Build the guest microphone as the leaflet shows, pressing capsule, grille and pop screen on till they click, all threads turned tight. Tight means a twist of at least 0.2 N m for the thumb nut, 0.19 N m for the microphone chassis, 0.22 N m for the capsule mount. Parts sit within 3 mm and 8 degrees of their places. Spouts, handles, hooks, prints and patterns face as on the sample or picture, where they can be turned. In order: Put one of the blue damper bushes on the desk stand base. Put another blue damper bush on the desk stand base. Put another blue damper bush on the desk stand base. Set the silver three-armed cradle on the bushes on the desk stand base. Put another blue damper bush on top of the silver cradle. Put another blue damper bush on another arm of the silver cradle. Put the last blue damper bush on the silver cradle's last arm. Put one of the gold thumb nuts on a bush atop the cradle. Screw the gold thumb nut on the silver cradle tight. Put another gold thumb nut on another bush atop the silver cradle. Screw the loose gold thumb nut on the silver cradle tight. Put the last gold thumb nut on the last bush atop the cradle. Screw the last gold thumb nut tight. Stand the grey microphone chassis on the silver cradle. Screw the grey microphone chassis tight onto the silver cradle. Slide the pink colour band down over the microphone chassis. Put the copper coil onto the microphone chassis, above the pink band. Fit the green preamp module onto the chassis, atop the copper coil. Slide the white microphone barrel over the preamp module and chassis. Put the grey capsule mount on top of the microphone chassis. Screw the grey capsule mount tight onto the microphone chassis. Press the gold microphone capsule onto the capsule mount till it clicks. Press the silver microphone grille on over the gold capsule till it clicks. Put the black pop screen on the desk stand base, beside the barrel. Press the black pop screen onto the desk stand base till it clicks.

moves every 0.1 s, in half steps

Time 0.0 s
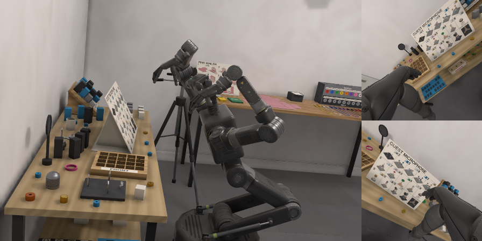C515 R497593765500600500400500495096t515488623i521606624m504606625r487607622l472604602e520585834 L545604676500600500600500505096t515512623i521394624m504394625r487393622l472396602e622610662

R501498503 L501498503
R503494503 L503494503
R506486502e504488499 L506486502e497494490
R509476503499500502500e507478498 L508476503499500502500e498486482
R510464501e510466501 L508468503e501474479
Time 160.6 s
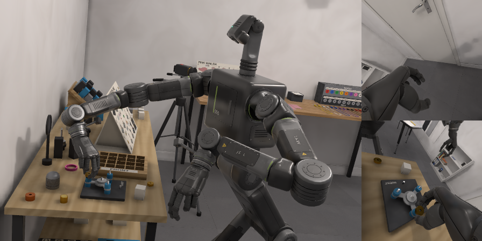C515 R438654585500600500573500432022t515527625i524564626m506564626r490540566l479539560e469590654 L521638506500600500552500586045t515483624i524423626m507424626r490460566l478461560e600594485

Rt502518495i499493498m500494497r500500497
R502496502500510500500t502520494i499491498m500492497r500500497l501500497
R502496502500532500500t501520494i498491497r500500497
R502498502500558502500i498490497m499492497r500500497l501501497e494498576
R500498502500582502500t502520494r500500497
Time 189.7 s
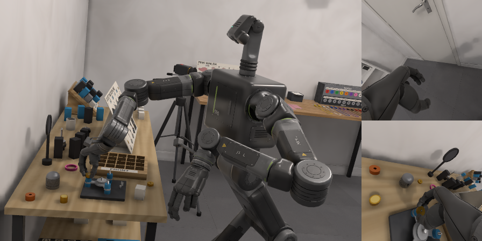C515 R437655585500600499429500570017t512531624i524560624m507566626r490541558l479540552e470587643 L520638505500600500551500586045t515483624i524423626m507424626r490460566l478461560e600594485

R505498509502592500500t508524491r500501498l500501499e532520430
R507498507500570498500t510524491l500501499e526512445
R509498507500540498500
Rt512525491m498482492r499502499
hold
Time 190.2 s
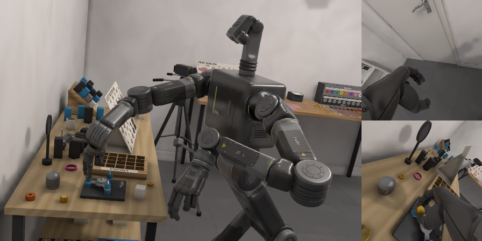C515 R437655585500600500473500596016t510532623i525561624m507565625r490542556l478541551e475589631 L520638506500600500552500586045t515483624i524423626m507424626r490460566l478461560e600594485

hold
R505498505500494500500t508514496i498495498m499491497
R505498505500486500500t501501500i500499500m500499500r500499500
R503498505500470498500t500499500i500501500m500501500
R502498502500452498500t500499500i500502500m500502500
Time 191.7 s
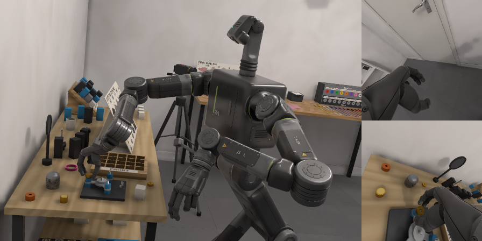C515 R438655585500600500411500546027t515526624i524568625m507568625r490540565l478539559e468585649 L521638505500600500552500586045t515483624i524423626m507424626r490460566l478461560e600594485

Rt500504500i500491500m500496500
Rt500504500i500496500m500496500
Rt500499500i500501500m499500500
Rt501510497i499496498m499496498r500501499l500500499
Rt502520494i499490497m499491497r500500497l500500497
Rm500491497l501500497
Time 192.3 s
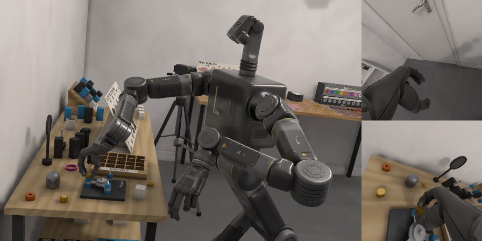C515 R438655585500600500411500546020t515530624i524563625m506565625r490540564l478539559e468585650 L521638505500600500552500586045t515483624i524423626m507424626r490460566l478461560e600594485

Rr500500497
Ri498491497r500500497l501501498
Rt501518494i498490497m500491496l501500498
Rt501519494r500500497l500500498
Rl500500498
Rt502520493r500501497l500500498
R502498502500504500500t502521493i498490497m499490497l500501498
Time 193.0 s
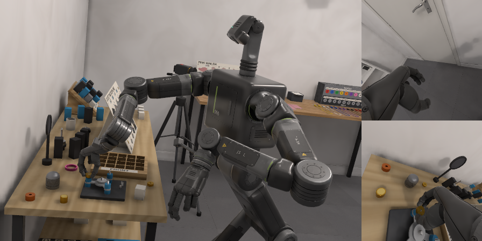C515 R438655585500600500411500546019t515530624i524562625m506564625r490540559l479540554e468585650 L521638505500600500552500586045t515483624i524423626m507424626r490460566l478461560e600594485

R501498504500522500500i498489497l500501498
R499498504500546500500t502522492m500490496r500501499
R501498504500574500500t502523491i498488496m500489495l500501499e520516440
R503498505500594500500t503526490m500488494r499501499
R503498506500586500500r499501499
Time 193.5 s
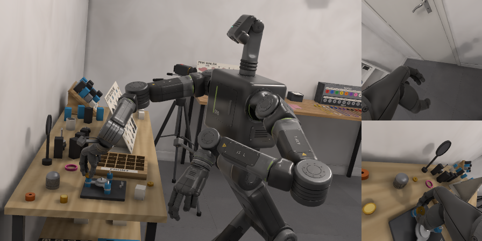C515 R437655585500600500442500581016t511532623i524560625m507566625r490541557l478541551e472588638 L520638505500600500551500586045t515483624i524423626m507424626r490460566l478461560e600594485

R507498507500566498500t507524491m498485494r499502499
R507498507500536498500t510524492
R509498507t513524491i497493497m498483493
hold
hold
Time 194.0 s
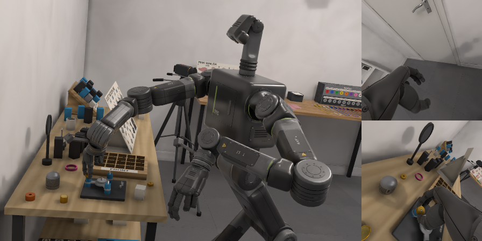C515 R437655585500600500469500595016t509532623i524560624m507565625r489543556l478542551e475590632 L521638506500600500552500586045t515483624i524423626m507424626r490460566l478461560e600594485

R505496505t510519494i498493497m499489495
R505494505t503507499i499497499m500496499
Rt500499500i501500500m500501500
R505494505500502500500t500499500i500501500m500501500
R505490505t500499500i499502500m500502500
R504484503500498500500t500498500i499502500m500503500
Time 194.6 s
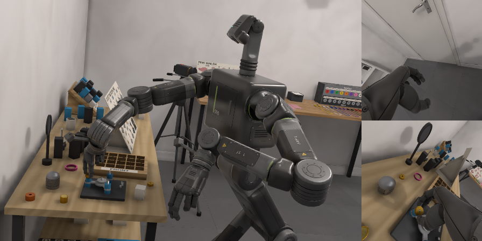C515 R438654586500600500469500595021t509529624i526563625m506567625r489543556l478542551e475590632 L521638506500600500552500586045t515483624i524423626m507424626r490460566l478461560e600594485

R502474502500484500500t501494500i499505500m500506500r500499501l500499501
R502466502500468500500t504489500i500513500m500510500r500499502l500500503e480472528
R503456505500448500500t505485500i499517500m500514500r500498506l500499504
R509448505500432500500t504483501i499518500m500516500r500499504l501497504
R519444511500422500500t502486501i499513501m500513500r500499506l501498504
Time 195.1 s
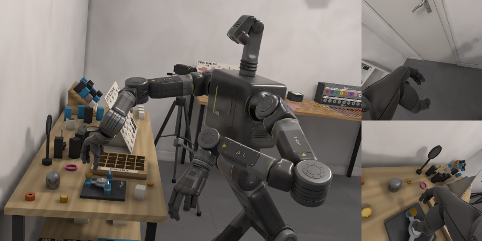C515 R439643586500600500434500575060t514510624i524584625m506586626r490541561l478539556e470583642 L521638505500600500552500586045t515483624i524423626m507424626r490460566l478461560e600594485

R526444514500422500500i500508500m500506500r500499505l501499504e475450575
R536450517500422500500t501496500i500503500r500499503
R544458518500422498500r500500502
R550468521500422498500
R553476524500424500500
